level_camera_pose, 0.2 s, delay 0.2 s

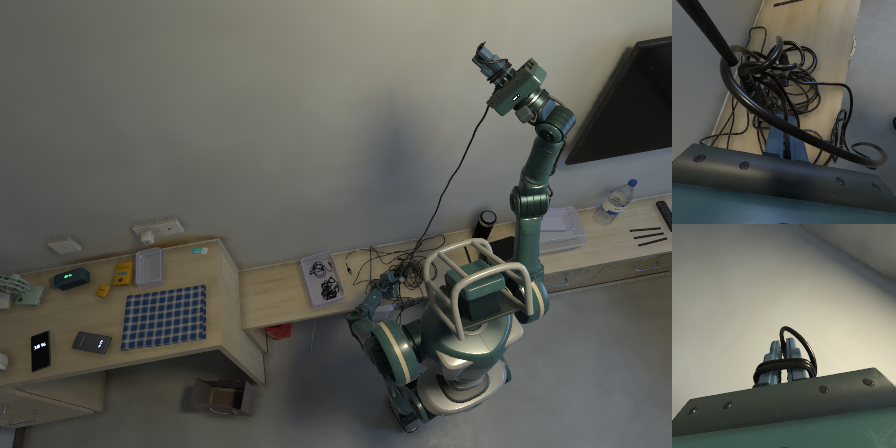R 256 639 756, -73 -43 54, 47 -88 -8, 9. L 152 1903 800, 47 71 53, 22 48 -85, 4. Base. Camera 1998, -6 86 50, 100 7 0
R564660439427457554547412492009 L538976450547571553522548415004 B500500500

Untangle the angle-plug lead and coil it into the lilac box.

R564659438426459554544410493000 L537978449545573551520548415000
